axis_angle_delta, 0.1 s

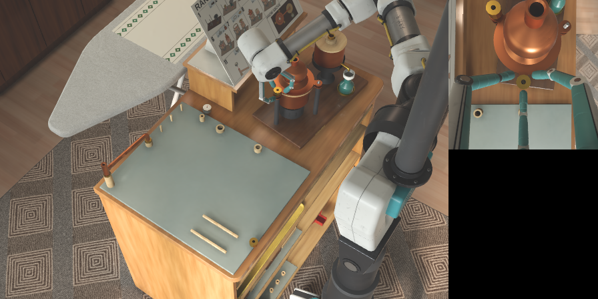R 489 -390 185, -5 -35 -93, -88 46 -13, 36, tips 0 -24 200, 21 12 200, -21 13 200. Base. Camera -146 678 1615, 37 -45 -81, -81 -58 -4

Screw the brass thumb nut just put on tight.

position: 0.0 0.0 0.0; rotation: 0.04 0.35 0.94 39.5; gripper: 2.2; thumb: 0.0 0.9 0.0; index: -0.8 -0.5 0.0; middle: 0.8 -0.5 0.0
base: 0.0 0.0 0.0
